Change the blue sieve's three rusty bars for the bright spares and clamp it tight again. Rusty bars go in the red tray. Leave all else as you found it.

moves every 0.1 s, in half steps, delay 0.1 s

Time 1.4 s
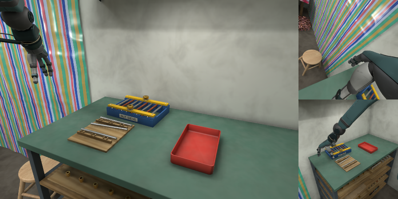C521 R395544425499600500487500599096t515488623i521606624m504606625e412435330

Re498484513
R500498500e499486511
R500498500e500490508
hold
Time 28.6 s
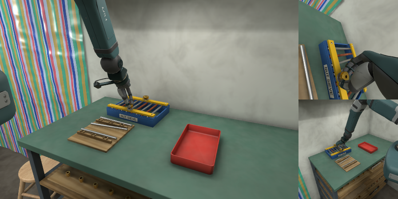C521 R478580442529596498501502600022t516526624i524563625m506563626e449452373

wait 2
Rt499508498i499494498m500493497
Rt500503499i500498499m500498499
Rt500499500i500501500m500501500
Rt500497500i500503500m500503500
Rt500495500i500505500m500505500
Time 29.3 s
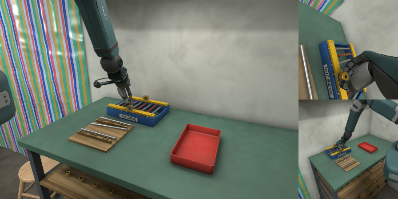C521 R478580442529596498501502600024t516525624i524564625m506565626e449452373

Rt500492501i499510500m500510499
Rt499496501m500508499
Rt499499500i500504500m500504499
R500502500500504503500
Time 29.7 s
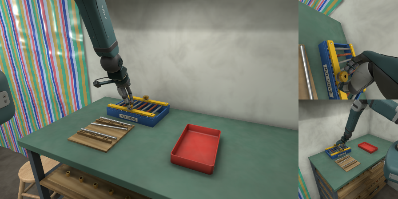C521 R478579442529596498501502600040t516519624i523573626m506574626e449451373

R504504501503524518500
R507508501505548535500
R508506499508560543500
R508502496512564541500
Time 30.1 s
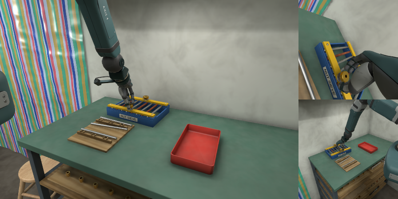C521 R478580442517599496517501599039t515520624i524574626m506574625e450452373

R508498496519564539500
R508500496523564538500
R506502492529564537500
R505502491535562536500
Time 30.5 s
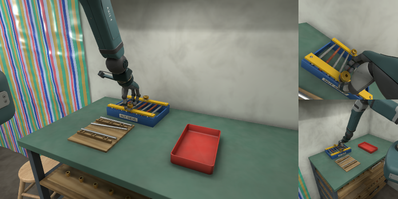C521 R478580442488599508558501581039t515520624i524574626m506574625e452453372

R503504490542558534500
R503504490541552532500t500505500i500494500m500495500
R502504491527532520500
R501500498512512507500i500494500m500495500
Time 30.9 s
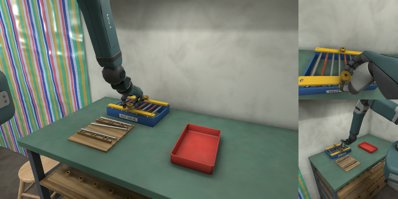C521 R478581441474587542586501551037t515521624i524572626m506573625e454455372

R500500500t500503500i500494500m500495500
R500500500500500500500t500503500i500494500m500495500
Ri500499500m500495500
Rt500503500m500500499
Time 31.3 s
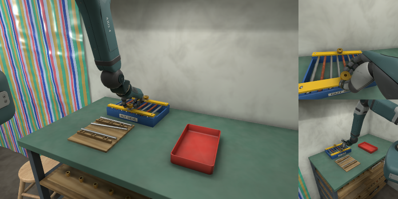C521 R479581441473584548589502546025t515526624i524566626m506567626e455456372

Ri499495499m500498499
Rt500508498i499492498m500495498
Rt500508498i499491498
R500500500497496497500t501509498m500494498
R497498503480480486500t501510497
R496496507464460475500t501512497i498492498m500494498
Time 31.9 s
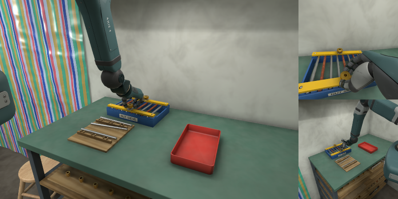C521 R479581441474584547588501547023t515527624i525565626m507566625e455455372

R495496509457446467500
R495496509461440465500i498491497
R494496508468438463500m499493498
R492498506474436463500
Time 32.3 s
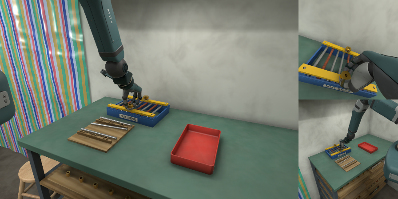C521 R478581442482597515567501574022t516528624i524564626m507566625e453453372

R492500504479436459500
R490500502483436458500
R492502501487436456500
R493502499493442458500
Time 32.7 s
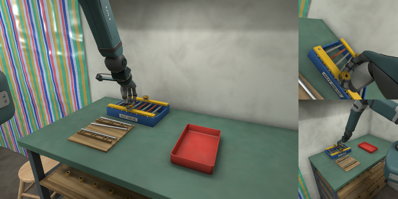C521 R478580442508600497528501596022t516527624i524564625m506565625e451452372

R494498498497462472500
R498492499
hold
hold
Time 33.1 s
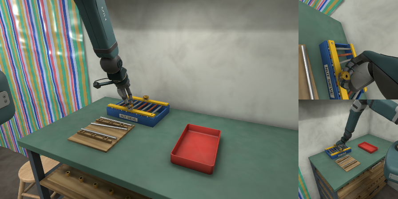C521 R477580442529596498500502600022t516527624i524564625m506565626e449452373

hold
Rt500512497i499493499m500495498
R500496500
R497472500
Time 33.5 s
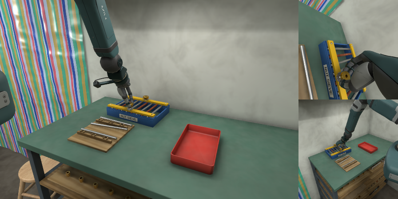C521 R477579442529596498501501600022t515527624i524564625m506565625e449451373

R491450505500498500500
R467450522500492500500
R438468540500486500500
R420486553500482500500
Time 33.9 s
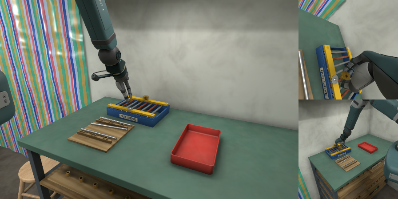C521 R475572444529596499498501600022t515527624i524563626m506565625e446446371

R409494560500482500500
R405500559499482502500
R403502560500482500500
R403502560500482500500
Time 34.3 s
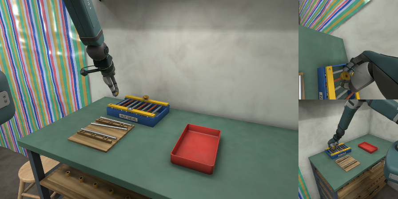C521 R457570455529596502486502599022t515527624i524563626m506565625e438448374

R406508557500482500500
R420532550500484500500
R437560539502488501500
R462576523502494501500
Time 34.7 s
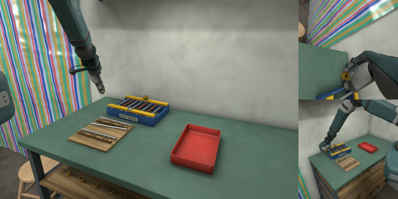C521 R439573467529596506473502596022t515527624i524563626m506565625e429455379

R484576510
R497570500
R498560499
R498546499
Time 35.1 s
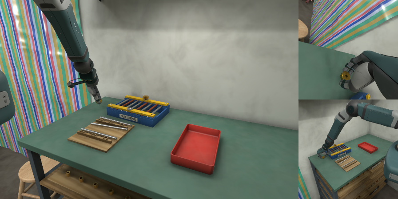C521 R435588470528596507471502596022t515527624i524563626m506565625e427468384

R498530499
R501514498
hold
hold
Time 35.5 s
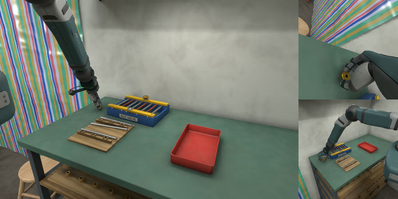C521 R434595470528596507471502596022t515527624i524563626m506565625e427474385

Rt501506499i499496499m500497499
Rt501500500i500501500m500499500
Rt500498500i500502500m500502500
R500502500t500496500i500505500m500505500
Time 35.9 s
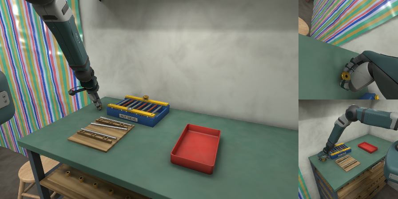C521 R434595470528596507471501596023t515526624i524563626m506565625e427474385

Rt500490500i500515500m500511500
Rt500490500i500516499m500510500
Rt500495500i500515499
Ri499509499m501502500
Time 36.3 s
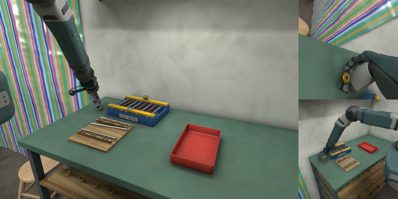C521 R434595470528596507471501596041t515518624i524574626m506574625e427474385

hold
Ri500502500
R500488500i500496501
R500466500i501494501
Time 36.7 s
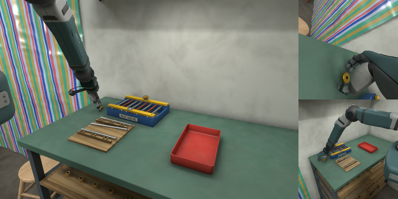C521 R434595470528596507471502596048t515517624i523583625m507576625e427474385

R500444500
R500434500i500497500
R500434500
R502438501
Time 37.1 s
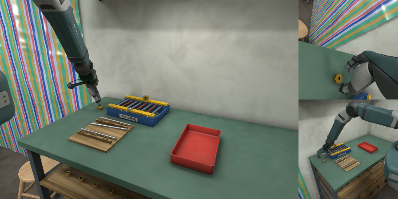C521 R434586470528596507471501596045t515517624i524577626m507576625e427466383

R503454500
R501478498
hold
hold
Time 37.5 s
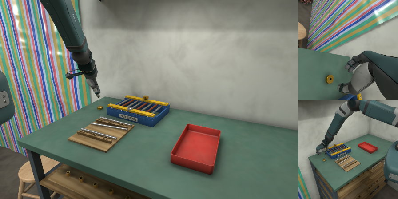C521 R434576470528596507471501596045t515517624i524577625m507576625e427459381

R502500501
Ri500501500m500499500
R500500500t500494501i498508501m499490495
Rt500483501i495519501m498475479
Rt501475500i495525499m499469459
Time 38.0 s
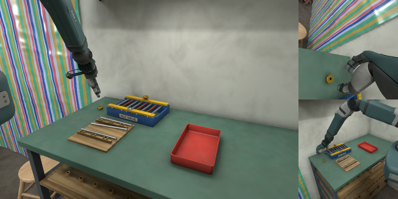C521 R434576470528596507471502596045t515516625i523579626m506574624e427459381

Rt501477498i494520497m501480461
Rm501493472
hold
Rm500499494
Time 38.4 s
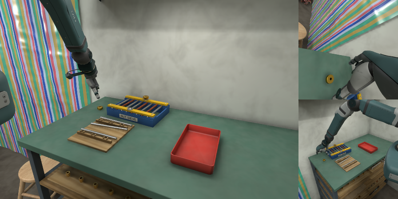C521 R434576470528596507471502596070t515490624i517604624m506544581e427459381

hold
Rt500504501i499497501
R508490496500502500500
R519476490500506503500i500496501
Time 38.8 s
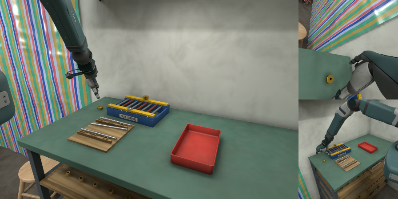C521 R434576470528596507471502596070t515489623i516605624m506543575e427459381

R540474476499516507500t500512500i500485499
R565486463500524510500t500513498i500486497
R578498456500530513500t500512496i500488493
R582500454500532513500t500510490i501488483
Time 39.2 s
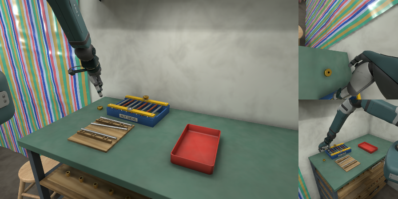C521 R444573464524597504483500599048t516503624i515588623m506543575e432453378

R584500452500532513500t500511484i501489486
R584498452501532511500t500510486i501491490
R584500452501532511500t500508491i500497497
R582500454501532511500t500503497i500498500
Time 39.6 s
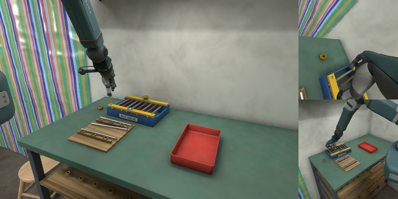C521 R458573456516599500504499600030t516515609i516576608m506543575e439450375

R581500453501532511500t500502499
R579500454503532513500t500502499i500497499m500500499
R578506456503532513500t500501500i500499500
R574518457502530510500t500503500i500497499
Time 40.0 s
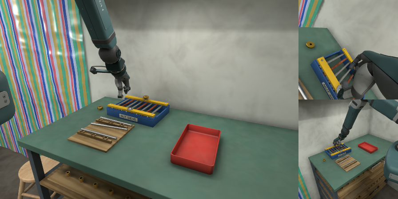C521 R474573446508600499527499596025t516519606i516574608m506543575e447448371

R555536468502522507500t501500500i500501500
R530550483i500501500
R511542493500504500500
R503522497
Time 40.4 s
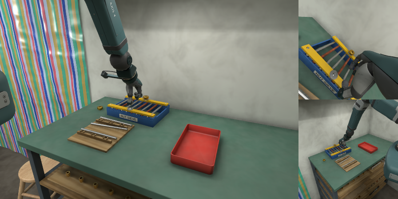C521 R484579440502600499541500591023t517520606i517573607m506543574e454452371

R501504498500500500500
hold
hold
R493502505500498500500
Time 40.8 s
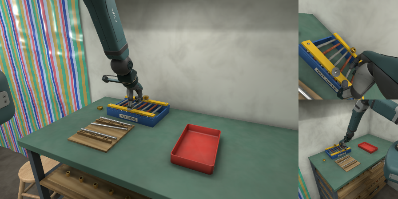C521 R484582440502600499542500591024t517520606i517574607m506543574e455454371

R480508509500496500500
R471516513500494500500
R473522514500494500500
R482522509
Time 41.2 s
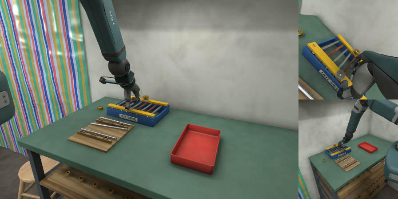C521 R481584441502600499539500592024t517520606i517574607m506543574e453455373

R492520504
R497514500
hold
hold
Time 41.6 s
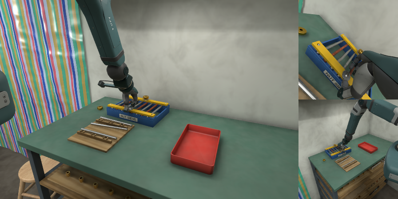C521 R479588442502600499538500592024t517520606i517574607m506543574e453459374

Rt499500500i500499500
Rt500504500i501495500
hold
Ri500495500
Rt500503500i500495500
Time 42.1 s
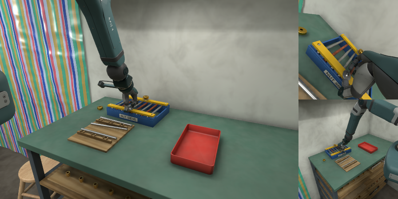C521 R479588442502600499538500592018t517523606i517569607m506543574e453459374

hold
Rt500502500i500495500
Rt501503500i501495500m500500501
Rt501503500
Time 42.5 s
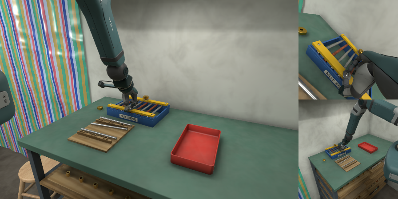C521 R479588442502600499538500592013t517526606i518565608m506543574e453459374

Rt500500499i500499500
Rt500502499i500498498m500500498
R500498500i500497498m500500497
R500490500t500504499i501496498m500500497
R500484500m500500497
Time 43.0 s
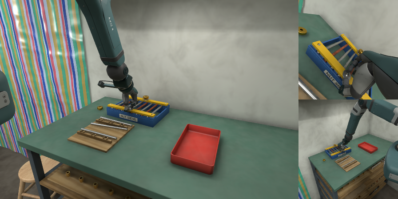C521 R479588442502600499538500592012t517526606i518564607m506543573e453458374

R500482500m500500497
R500486503m500500497
hold
R500498500m500500497
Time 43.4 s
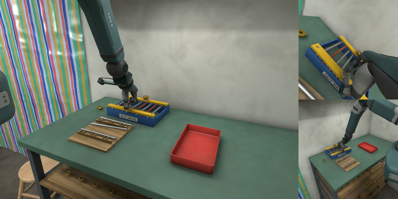C521 R479584442502600499538500592012t517527607i518565608m506543569e452456373

hold
hold
R500484500t500502498m500501498
R498460499
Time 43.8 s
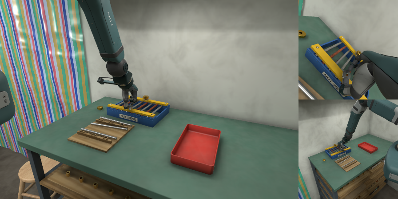C521 R479584442502600499538500592012t517527607i518565608m506543566e452456373

R480446489500496500500
R455452476500494500500
R430470463500490500500
R415488456500486500500
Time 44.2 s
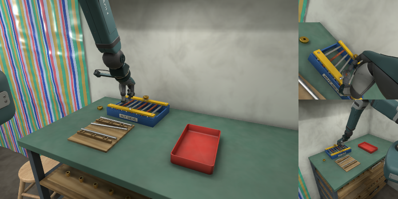C521 R475575440502600499536500593012t518527607i518565608m506544565e449447370

R405498452500484500500
R403500451500484500500
R401500450499482502500
R400500451499482502500
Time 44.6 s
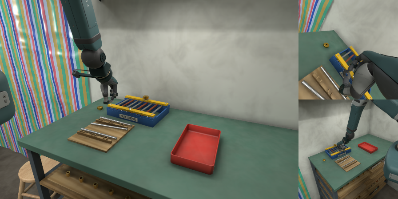C521 R457574430503600500526499596012t518527607i518565608m506544565e441440369

R400502451499480502500
R400500451500480500500
R401500450500478500500
R400500451499478502500
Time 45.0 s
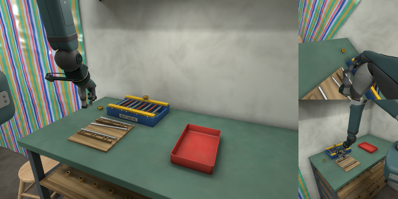C521 R437574420503600500513499599012t518527607i518565608m506544565e432436368

R400506451499476502500
R403514451499476502500
R418536458500478500500
R440562472499484502500
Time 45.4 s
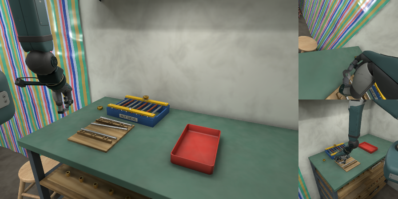C521 R418575410503600501497500600012t518527607i518565608m506544565e421435368

R466576485499492502500
R484574494
R494568498
R498562499
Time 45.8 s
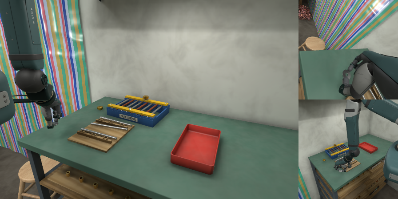C521 R410589406503600500489500599012t518527607i518565608m506544565e415448376

R500550500
R500534500
R500518500
hold
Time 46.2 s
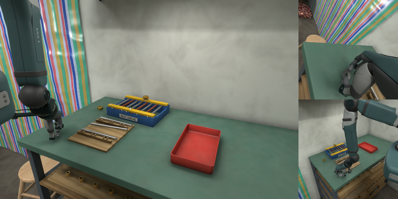C521 R409599406503600500489500599012t518527607i518565608m506544565e414458381

R500502500
hold
Ri500495499
Rt500501499i500498499
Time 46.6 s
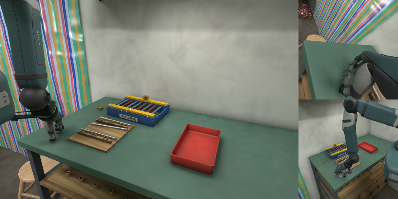C521 R409600406503600500489500599012t518527607i518565608m506544565e414459381

Rt500499500i500500499
Rt500497500i500502500
Rt500495501i500505500
Rt499496500i499507500m500500503
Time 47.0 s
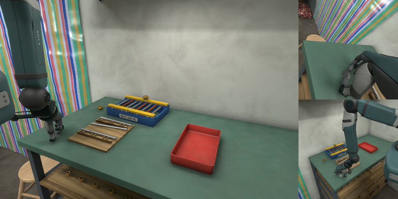C521 R409600406503600500489500599016t518525607i518567608m506544565e414459381

Rm500500506
Rm500499507
Rm500500506
R500482500
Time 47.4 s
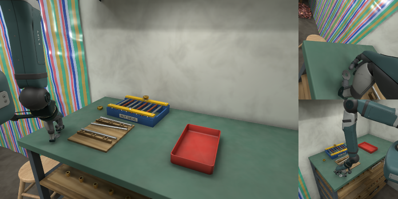C521 R409600406503600500489500599020t517522607i517572608m506543571e414459381

R500456500m500500502
R501432498
R501418498m500500501
R503412503
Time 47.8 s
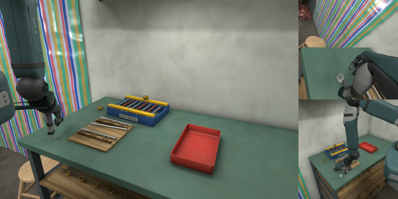C521 R409590406503600501489500599020t517522607i517572608m506543574e415452378

R507412504500502500500
R524422512500508500500
R546438520500516503500
R568460530502522504500
